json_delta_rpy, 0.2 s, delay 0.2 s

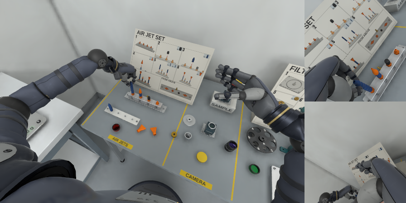R 430 -86 1225, 8 100 -3, 100 -8 -6, 96, tips 15 -12 123, 21 106 124, 4 106 125, -13 107 122, -28 104 102. L 568 260 977, 2 -3 -100, -83 56 -3, 1, tips 15 -35 124, 16 -57 125, 6 -45 63, -10 -43 56, -22 -42 51. Base. Head 16 54. Camera 120 20 1502, 56 16 -81, 27 -96 0

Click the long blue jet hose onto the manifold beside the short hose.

{"left": {"position": {"x": -1.4, "y": 0.9, "z": -10.0}, "grip": 0.00}}
